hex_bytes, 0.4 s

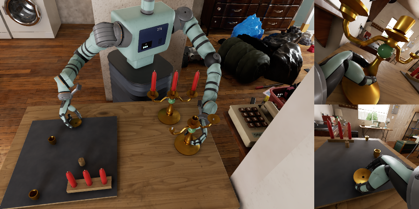R -336 762 614, 55 79 -28, -44 0 -90, 33, tips 13 7 104, 13 68 105, 5 37 58. L 203 739 532, -84 26 -47, -48 -1 88, 32, tips 13 -15 104, 17 -59 105, 4 -60 106. Base. Camera 790, 5 71 71, 100 -7 0

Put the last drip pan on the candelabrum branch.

AC386D74F8277FD7D7C858008008008037F37F98008017DC800800800800800800CB0800800800800800800800800800800800800
